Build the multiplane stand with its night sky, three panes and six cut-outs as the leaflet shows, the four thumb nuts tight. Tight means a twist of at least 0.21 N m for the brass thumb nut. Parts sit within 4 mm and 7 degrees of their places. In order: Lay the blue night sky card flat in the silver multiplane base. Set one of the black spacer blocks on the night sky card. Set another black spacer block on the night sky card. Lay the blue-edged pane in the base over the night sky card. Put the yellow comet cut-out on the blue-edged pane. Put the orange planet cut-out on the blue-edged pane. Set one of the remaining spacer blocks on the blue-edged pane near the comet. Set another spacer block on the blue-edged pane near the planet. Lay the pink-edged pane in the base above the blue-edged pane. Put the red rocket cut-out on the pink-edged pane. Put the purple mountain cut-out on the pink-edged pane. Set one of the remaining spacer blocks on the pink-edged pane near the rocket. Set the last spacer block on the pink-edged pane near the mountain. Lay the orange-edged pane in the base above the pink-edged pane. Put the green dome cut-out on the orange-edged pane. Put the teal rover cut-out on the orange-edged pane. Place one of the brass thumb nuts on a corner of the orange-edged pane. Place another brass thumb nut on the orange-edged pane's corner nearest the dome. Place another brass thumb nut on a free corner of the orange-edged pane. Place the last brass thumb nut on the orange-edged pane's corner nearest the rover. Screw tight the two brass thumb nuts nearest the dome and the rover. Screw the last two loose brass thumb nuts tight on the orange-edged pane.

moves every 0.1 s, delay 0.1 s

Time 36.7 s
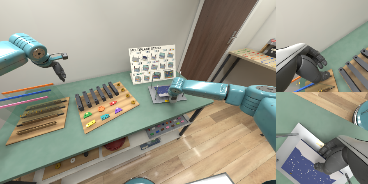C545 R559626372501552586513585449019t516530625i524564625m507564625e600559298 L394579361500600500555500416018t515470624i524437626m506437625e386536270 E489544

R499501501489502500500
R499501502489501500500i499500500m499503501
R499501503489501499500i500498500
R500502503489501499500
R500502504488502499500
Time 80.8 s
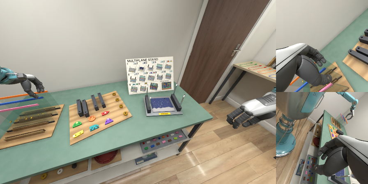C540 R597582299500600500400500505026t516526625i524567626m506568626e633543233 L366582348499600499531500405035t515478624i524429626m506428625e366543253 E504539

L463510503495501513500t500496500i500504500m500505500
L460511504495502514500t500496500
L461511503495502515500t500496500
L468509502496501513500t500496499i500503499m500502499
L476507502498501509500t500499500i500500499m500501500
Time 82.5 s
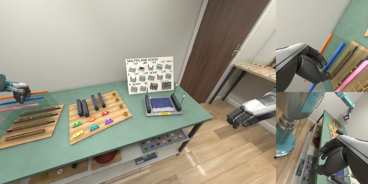C540 R597582299500600500400500505026t516526625i524567626m506568626e633543233 L338595349468594490527499404021t515471624i523436625m506435625e368547259 E504539

L498505499
hold
hold
hold
Lt500495500i500504500m500504500
hold
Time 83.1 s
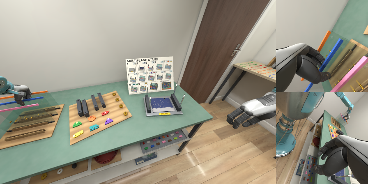C540 R597582299500600500400500505026t516526625i524567626m506568626e633543233 L337598348468594490527499404020t516471624i523436625m506436625e368547259 E504539

Lt500495500i500504500m500505500
Lt500496500i500504500m500505500
Lt499496500i500504500m500505500
Lt499496500i500504500m500505500
Lt500496500i500504500m500505500
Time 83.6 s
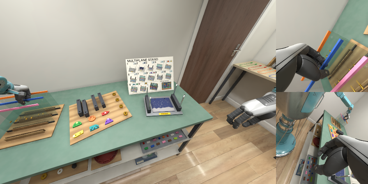C540 R597582299500600500400500505026t516526625i524567626m506568626e633543233 L337598348468594490527499404006t515464624i524443625m506443625e368547259 E504539

Lt500495500i500504500m500505500
Lt500501500i500505500m500499500
Lt500495499i500501500m500502499
Lt501487496i499504498m499506497
Lt502480492i498507496m499509495
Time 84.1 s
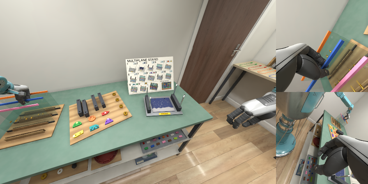C540 R597582299500600500400500505026t516526625i524567626m506568626e633543233 L337598349468594490527499404002t515463625i524446626m507446626e368547259 E504539

Lt503479491i498509496m499510495
Lm499511495
Lt502480492
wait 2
L500492500
L501483500
L504474501
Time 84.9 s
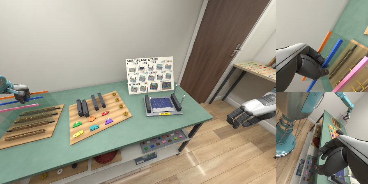C540 R597582299500600500400500505026t516526625i524567626m506568626e634543233 L337596348468594489527499404000t515461624i524446625m506446626e368547258 E504539

L509470502499501500500
L520472503498504499500
L533477505498507498500
L544482507497509497500
L550485508497510497500e503494508
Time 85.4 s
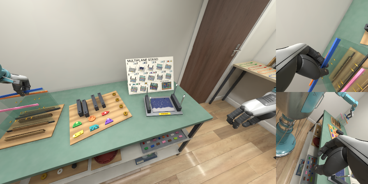C540 R597582299500600500400500505026t516526625i524567626m506568626e634543233 L348583350469594490520496402000t515461624i524446625m506446626e368545259 E504539

L552486508497510497500e504494510
L553486507497511497500
L553486507496511496500
L553485507496510496500
L552485507497510497500
